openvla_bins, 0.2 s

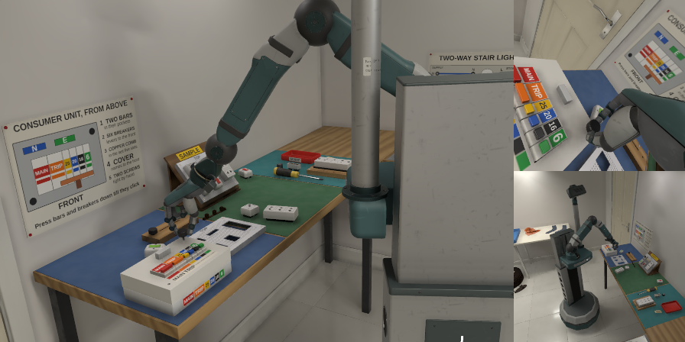R -185 148 1189, 6 94 32, -98 0 20, 8, tips 16 31 124, 16 64 125, 7 45 62. Base. Camera 586, -6 -95 -31

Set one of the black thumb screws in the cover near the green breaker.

129 128 127 128 128 128 0 128 128 128 128 128 128 128 128 128 128 128 128
